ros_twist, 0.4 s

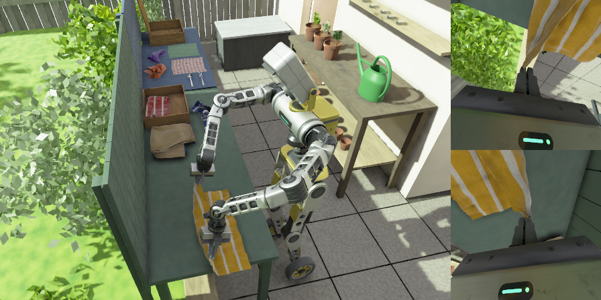R 538 -42 954, 21 -29 -93, 96 -13 26, 2. L 598 365 949, 29 29 -91, -96 13 -26, 2. Base. Camera 747 1034 2112, -24 -71 -66, -94 34 -3

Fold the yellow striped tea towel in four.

right_twist: {linear: {x: -0.066, y: 0.012, z: -0.027}, angular: {x: -0.07, y: -0.09, z: -0.01}}
right_gripper: {position: 0.000}
left_twist: {linear: {x: -0.062, y: 0.014, z: -0.015}, angular: {x: -0.07, y: -0.08, z: -0.01}}
left_gripper: {position: 0.000}
cmd_vel: {linear: {x: 0.000, y: 0.000}, angular: {z: 0.000}}
